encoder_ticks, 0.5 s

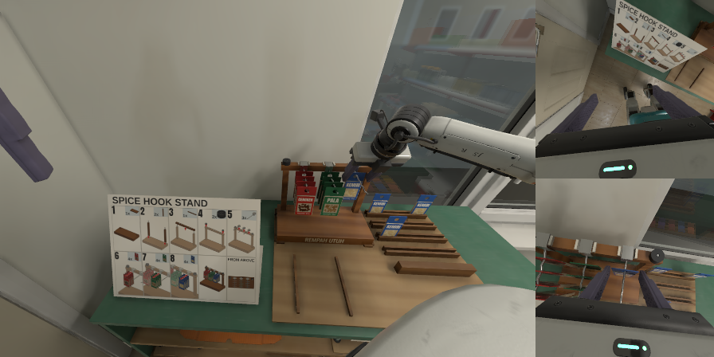R joints 101 95 -96 112 -112 76 51, 439 -551 1022, 41 -27 -87, -54 -84 0, 67. L joints 149 25 -119 82 141 -100 47, 414 150 1279, 0 0 -100, 0 -100 0, 128. Torso joints 401. Base. Head -30 36. Camera 146 -44 1386, 70 -41 -59, -50 -87 0
3197,3133,956,3327,776,2917,2634,67,3744,2333,694,2978,3647,905,2586,128,401,0,0,2048,1706,2457

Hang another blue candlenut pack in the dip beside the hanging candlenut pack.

3313,3247,1010,3417,836,3063,2558,67,3746,2332,695,2975,3648,902,2586,128,400,0,0,2048,1707,2457
